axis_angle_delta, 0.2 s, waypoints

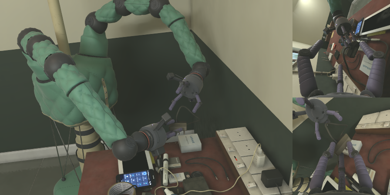R 683 -57 870, 2 97 -24, 100 -1 4, 36. L 668 12 932, 21 -96 -20, -83 -7 -56, 98. Camera 1212 -733 1427, -62 65 -44, 75 65 -10

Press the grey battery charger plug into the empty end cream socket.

right position: 0.0 0.0 0.0; rotation: 0.95 -0.02 0.31 0.1; gripper: 0.0
left position: 1.0 -3.3 -2.8; rotation: -0.39 -0.39 0.83 0.3
